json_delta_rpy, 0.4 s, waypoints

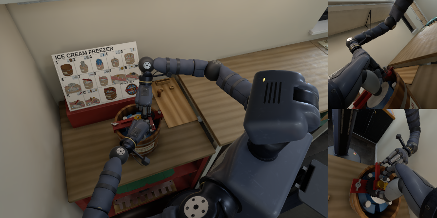R 530 -68 252, 0 0 -100, -61 79 1, 35, tips 15 22 124, 23 72 126, 7 72 125, -10 40 66, -21 39 60. L 462 -7 236, 14 -66 -74, -17 72 -67, 0, tips 21 -44 80, 17 -49 125, 6 -44 74, -10 -40 67, -22 -39 60. Base. Camera 101 396 1063, 36 -51 -78, -76 -64 6

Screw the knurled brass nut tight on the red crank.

{"right": {"position": {"x": 0.3, "y": -0.9, "z": 0.2}, "rotation": {"roll": -0.2, "pitch": -0.1, "yaw": 2.4}, "grip": 0.30, "thumb": {"thumb_x": 0.0, "thumb_y": 5.0, "thumb_z": 0.0}, "index": {"index_x": 0.0, "index_y": -6.0, "index_z": 0.0}, "middle": {"middle_x": 0.0, "middle_y": -5.0, "middle_z": 0.0}, "ring": {"ring_x": -0.1, "ring_y": 0.0, "ring_z": -0.1}, "little": {"little_x": -0.4, "little_y": -0.1, "little_z": 0.1}}, "left": {"position": {"x": 0.0, "y": -0.7, "z": -1.4}, "rotation": {"roll": 0.1, "pitch": 0.0, "yaw": 0.0}, "thumb": {"thumb_x": 0.5, "thumb_y": -0.7, "thumb_z": 0.4}, "index": {"index_x": 1.0, "index_y": 4.1, "index_z": -1.0}, "middle": {"middle_x": 0.3, "middle_y": 0.5, "middle_z": 0.5}, "ring": {"ring_x": 0.0, "ring_y": 0.0, "ring_z": -0.1}, "little": {"little_x": -0.6, "little_y": -0.1, "little_z": 0.6}}}
